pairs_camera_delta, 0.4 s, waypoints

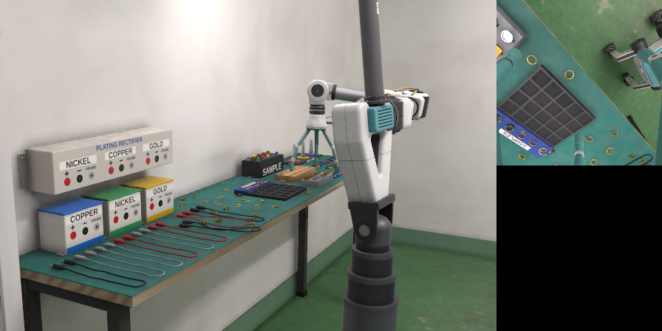R 252 8 2197, -2 99 15, -16 14 -98, 175, tips 0 -96 200, 83 48 200, -83 48 200. Base. Camera 542, 0 -98 -19

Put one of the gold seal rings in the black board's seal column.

position x=-10 y=-3 z=+5 rotation rx=+2.4 ry=-2.1 rz=-1.7 | base forward=+0 left=+0 turn_left=+0.0
